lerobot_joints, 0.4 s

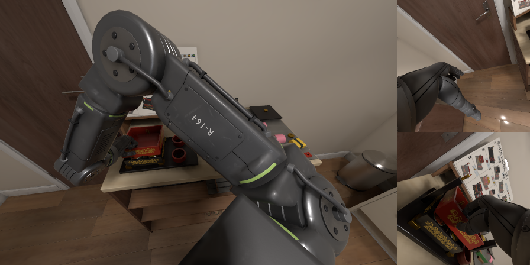R joints 127 -10 -143 98 89 -81 124, 526 -90 932, 7 -46 -89, 78 -53 33, 2, tips 12 31 104, 19 45 105, 4 46 104, -8 36 47, -18 35 43. L joints 8 117 19 115 107 -70 33, 428 343 1162, 0 0 -100, -100 0 0, 81, tips 13 10 103, 18 -89 104, 3 -90 105, -11 -90 102, -24 -88 86. Torso joints 655. Base. Head -42 43. Camera 113 -54 1331, 54 -50 -68, -67 -74 0
{"right_j1.pos": 126.7, "right_j2.pos": -9.9, "right_j3.pos": -143.1, "right_j4.pos": 98.4, "right_j5.pos": 88.7, "right_j6.pos": -80.7, "right_j7.pos": 123.5, "right_grip.pos": 3, "right_thumb_x.pos": 12.4, "right_thumb_y.pos": 30.7, "right_thumb_z.pos": 104.2, "right_index_x.pos": 19.4, "right_index_y.pos": 45.0, "right_index_z.pos": 104.6, "right_middle_x.pos": 4.3, "right_middle_y.pos": 46.4, "right_middle_z.pos": 103.9, "right_ring_x.pos": -8.1, "right_ring_y.pos": 36.0, "right_ring_z.pos": 47.2, "right_little_x.pos": -18.4, "right_little_y.pos": 35.2, "right_little_z.pos": 43.2, "left_j1.pos": 8.0, "left_j2.pos": 116.9, "left_j3.pos": 19.5, "left_j4.pos": 114.6, "left_j5.pos": 107.2, "left_j6.pos": -70.0, "left_j7.pos": 32.8, "left_grip.pos": 100, "left_thumb_x.pos": 12.7, "left_thumb_y.pos": 10.4, "left_thumb_z.pos": 103.3, "left_index_x.pos": 17.7, "left_index_y.pos": -89.0, "left_index_z.pos": 104.3, "left_middle_x.pos": 3.3, "left_middle_y.pos": -89.5, "left_middle_z.pos": 105.2, "left_ring_x.pos": -10.5, "left_ring_y.pos": -90.1, "left_ring_z.pos": 102.1, "left_little_x.pos": -23.6, "left_little_y.pos": -87.9, "left_little_z.pos": 85.7, "t1.pos": 654.6, "forward.pos": 0.0, "left.pos": 0.0, "turn_left.pos": 0.0, "pan.pos": -42.4, "tilt.pos": 42.6}

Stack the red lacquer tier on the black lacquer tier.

{"right_j1.pos": 125.3, "right_j2.pos": -10.4, "right_j3.pos": -143.3, "right_j4.pos": 98.2, "right_j5.pos": 88.6, "right_j6.pos": -80.9, "right_j7.pos": 125.7, "right_grip.pos": 0, "right_thumb_x.pos": 15.5, "right_thumb_y.pos": 42.7, "right_thumb_z.pos": 99.2, "right_index_x.pos": 19.5, "right_index_y.pos": 43.1, "right_index_z.pos": 103.9, "right_middle_x.pos": 4.3, "right_middle_y.pos": 41.3, "right_middle_z.pos": 100.8, "right_ring_x.pos": -8.2, "right_ring_y.pos": 36.2, "right_ring_z.pos": 47.1, "right_little_x.pos": -18.0, "right_little_y.pos": 34.8, "right_little_z.pos": 43.5, "left_j1.pos": 8.0, "left_j2.pos": 116.9, "left_j3.pos": 19.5, "left_j4.pos": 114.6, "left_j5.pos": 107.2, "left_j6.pos": -70.0, "left_j7.pos": 32.8, "left_grip.pos": 100, "left_thumb_x.pos": 12.7, "left_thumb_y.pos": 10.3, "left_thumb_z.pos": 103.3, "left_index_x.pos": 17.8, "left_index_y.pos": -89.0, "left_index_z.pos": 104.3, "left_middle_x.pos": 3.3, "left_middle_y.pos": -89.5, "left_middle_z.pos": 105.2, "left_ring_x.pos": -10.6, "left_ring_y.pos": -90.1, "left_ring_z.pos": 102.1, "left_little_x.pos": -23.7, "left_little_y.pos": -87.9, "left_little_z.pos": 85.7, "t1.pos": 654.6, "forward.pos": -0.1, "left.pos": 0.0, "turn_left.pos": 0.0, "pan.pos": -42.3, "tilt.pos": 42.6}
